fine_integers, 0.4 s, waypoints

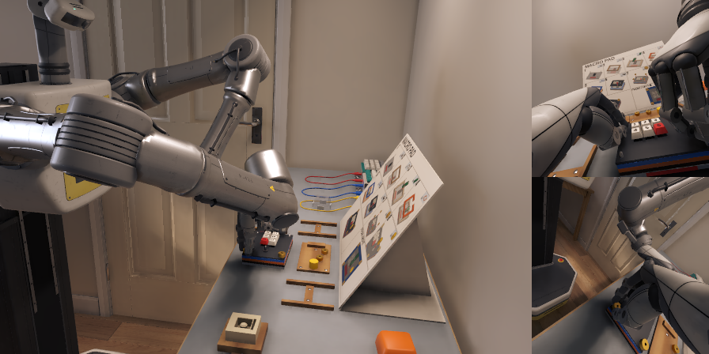R 527 -70 43, -1 0 -100, -36 93 0, 5, tips 17 42 134, 27 65 136, 6 60 134, -11 47 60. L 576 47 36, 57 -29 -77, -82 -21 -53, 0, tips 19 -52 129, 25 -62 135, 7 -64 135, -11 -45 64. Base. Camera 708 -916 481, -16 94 -30, 98 18 2
52739,-6968,4285,5824,-30816,-57,473,1712,4157,13353,2711,6528,13577,590,5972,13354,-1074,4694,6038,57583,4715,3561,-21038,18602,-9805,0,1925,-5231,12943,2525,-6221,13526,750,-6430,13496,-1067,-4470,6439,0,0,0

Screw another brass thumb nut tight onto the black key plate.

52801,-6912,4288,5826,-30827,-75,1026,1674,3845,13386,2731,6886,13594,590,6274,13352,-1073,4702,6040,57558,4635,2807,-21154,18711,-9679,0,1673,-4380,13265,2466,-5925,13431,701,-5991,13410,-1068,-4472,6430,0,1,-1
